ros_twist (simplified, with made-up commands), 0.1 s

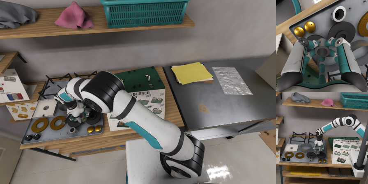R 417 523 127, 0 0 -100, 97 23 0, 34, tips 0 -25 146, 26 -8 146, 15 21 146, -14 20 146, -23 -8 146. Base. Camera 15 181 896, 59 -8 -81, -14 -99 0

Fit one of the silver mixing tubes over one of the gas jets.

twist: {linear: {x: 0.196, y: -0.123, z: 0.075}, angular: {x: 0.00, y: -0.03, z: 0.09}}
gripper: {position: 0.020}
thumb: {thumb_x: 0.000, thumb_y: 0.000, thumb_z: 0.000}
index: {index_x: 0.000, index_y: 0.000, index_z: 0.000}
middle: {middle_x: 0.000, middle_y: 0.000, middle_z: 0.000}
ring: {ring_x: 0.000, ring_y: 0.000, ring_z: 0.000}
little: {little_x: 0.000, little_y: 0.000, little_z: 0.000}
cmd_vel: {linear: {x: 0.000, y: 0.000}, angular: {z: 0.00}}
